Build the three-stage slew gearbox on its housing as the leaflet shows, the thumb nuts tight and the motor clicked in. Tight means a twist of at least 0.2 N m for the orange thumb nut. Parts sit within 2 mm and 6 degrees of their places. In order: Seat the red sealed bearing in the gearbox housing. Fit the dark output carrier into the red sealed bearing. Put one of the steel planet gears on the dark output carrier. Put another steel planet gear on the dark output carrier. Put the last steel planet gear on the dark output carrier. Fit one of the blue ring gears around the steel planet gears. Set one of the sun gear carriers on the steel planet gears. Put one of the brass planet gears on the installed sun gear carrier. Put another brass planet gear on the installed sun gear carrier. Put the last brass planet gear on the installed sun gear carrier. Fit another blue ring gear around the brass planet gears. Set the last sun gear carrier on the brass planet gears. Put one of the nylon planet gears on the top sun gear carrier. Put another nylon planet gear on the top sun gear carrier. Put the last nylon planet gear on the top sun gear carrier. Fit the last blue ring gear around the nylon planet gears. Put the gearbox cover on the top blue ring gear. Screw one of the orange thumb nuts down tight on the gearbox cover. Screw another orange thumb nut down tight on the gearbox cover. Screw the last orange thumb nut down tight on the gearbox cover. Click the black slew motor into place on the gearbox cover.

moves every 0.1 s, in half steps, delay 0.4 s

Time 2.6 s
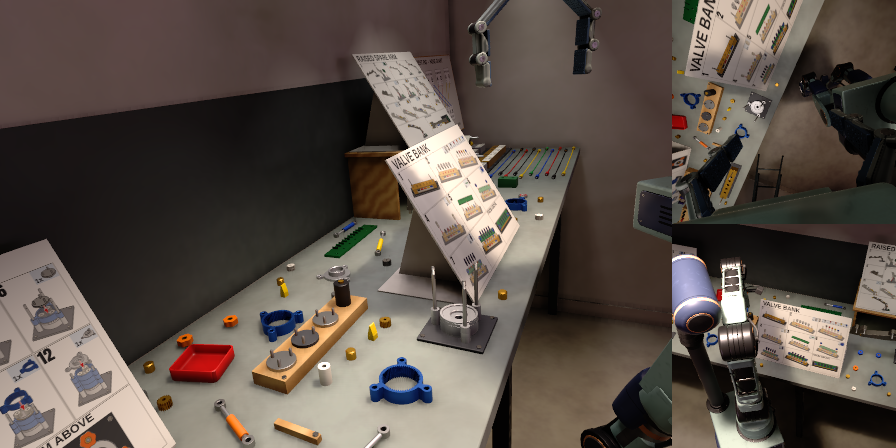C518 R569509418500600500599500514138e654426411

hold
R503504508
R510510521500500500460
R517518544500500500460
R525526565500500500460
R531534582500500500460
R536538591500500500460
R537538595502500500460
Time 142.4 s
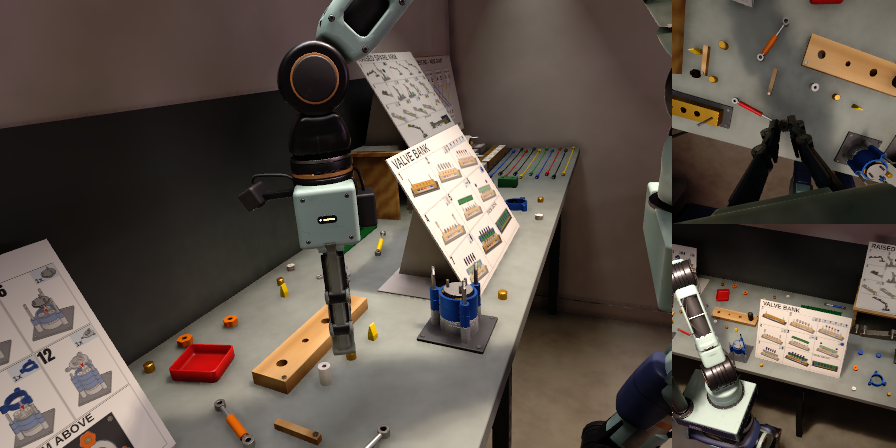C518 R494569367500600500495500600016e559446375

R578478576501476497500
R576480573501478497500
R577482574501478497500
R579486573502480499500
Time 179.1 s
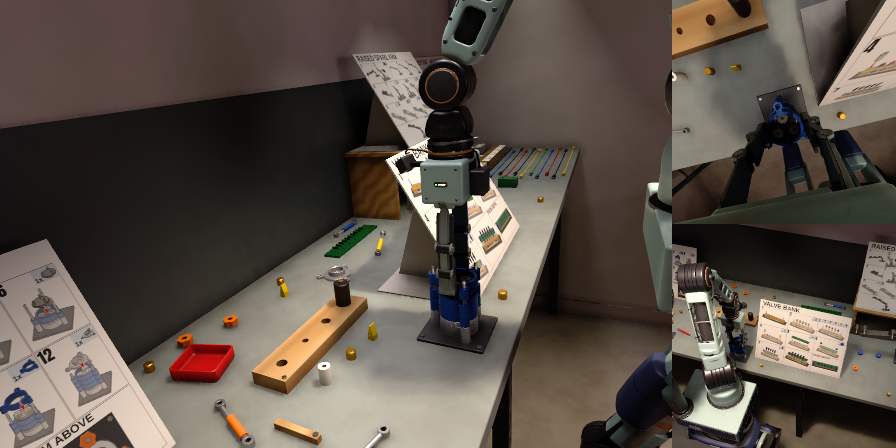C518 R536577409500600499552501585058e578434389

R500502500500500500510
R500502500500500500508
hold
hold
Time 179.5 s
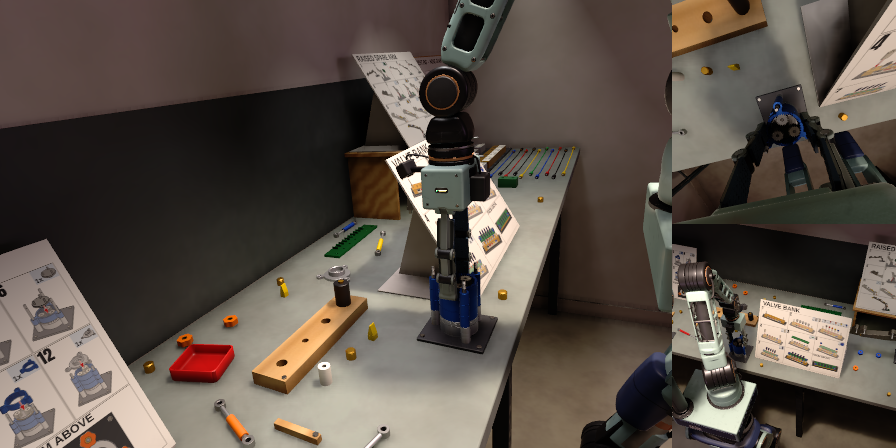C518 R536578409500600499552501585058e577434389

hold
hold
R500484500
R500466500
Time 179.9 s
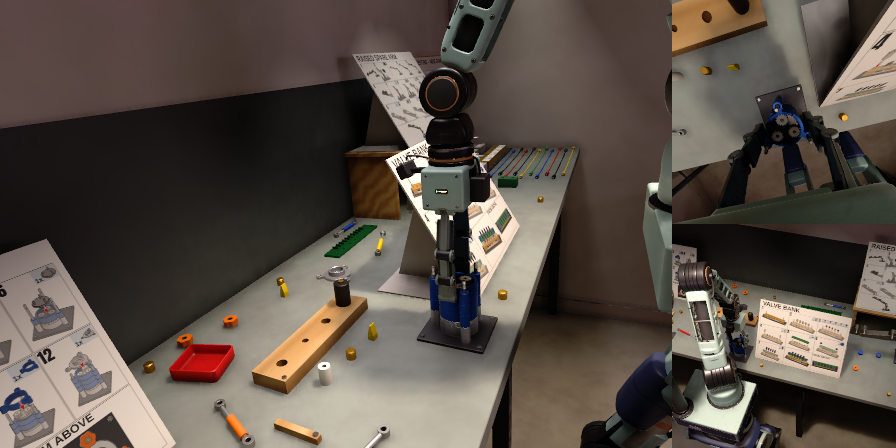C518 R536579409500600499552500585066e577434389

R500446500
R492434503500504500482
R469442510499512498500
R440462521499520498500
R416488529501530497500e440522490
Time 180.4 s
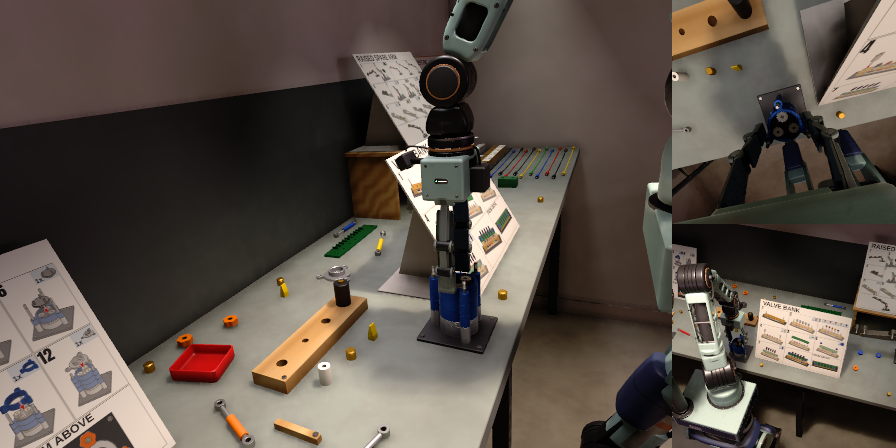C518 R536574409500600499552501585066e580433389

R402502535502540499500e417534488
R398512537501546502500
R401516541501550502500
R409520550501552502500
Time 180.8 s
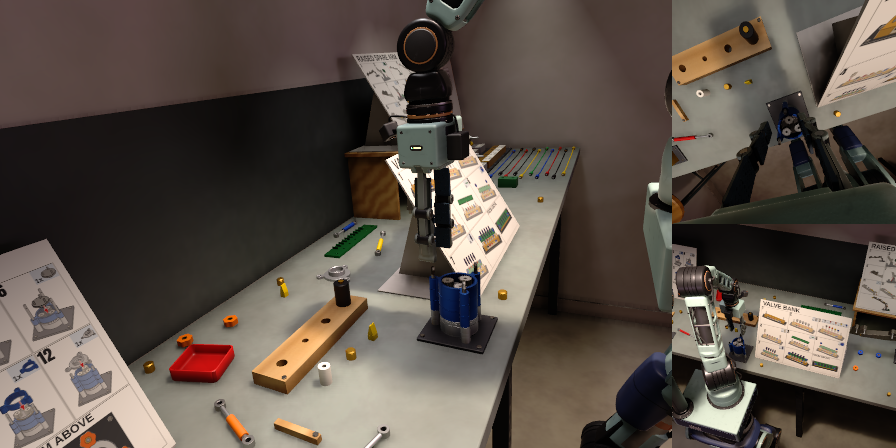C518 R527563412500600499561501579048e585431388

R415520560499554503500
R427522576499556503500
R442520588501556502500
R459520596501556502500
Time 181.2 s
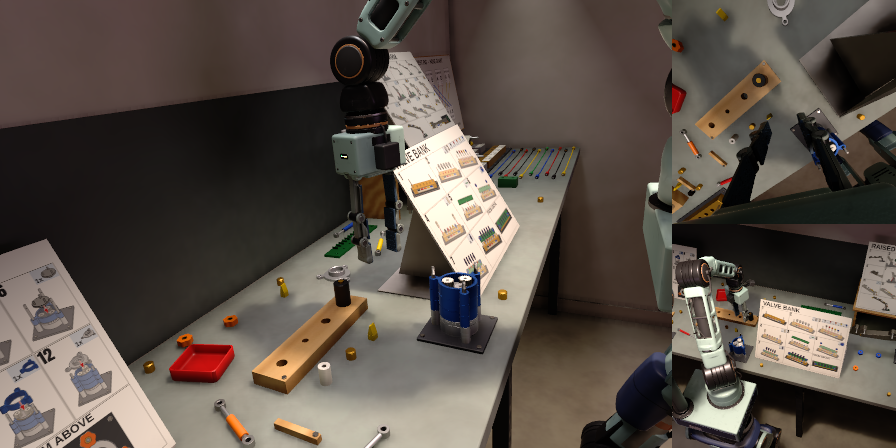C518 R506565420501600499585499553048e566440387

R473520604502554503500
R487522607502552503500
R494524607501550502500
R495532602501546502500
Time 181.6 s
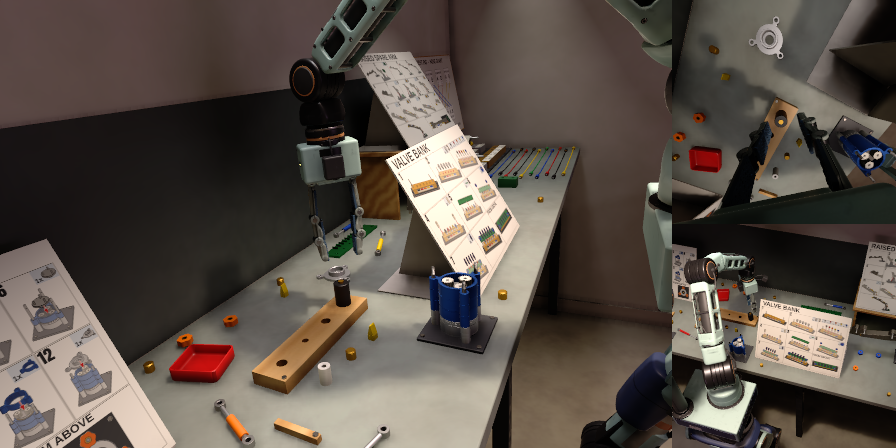C518 R491570437501600499599499514048e551453392

R497542596501542502500
R498554572501532502500
R499560548501522502500
R499550522501512502500e486536511
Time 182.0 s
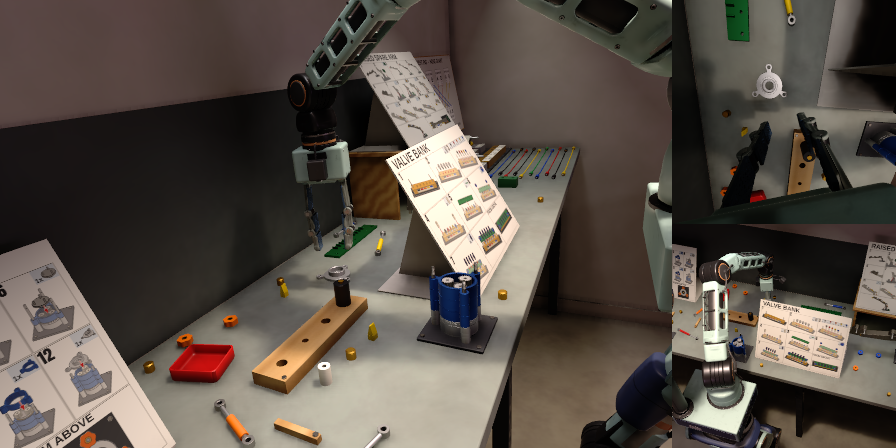C518 R488575460501600499597499475048e542464403

R500532507
R499516498
R502508499501500502500
hold
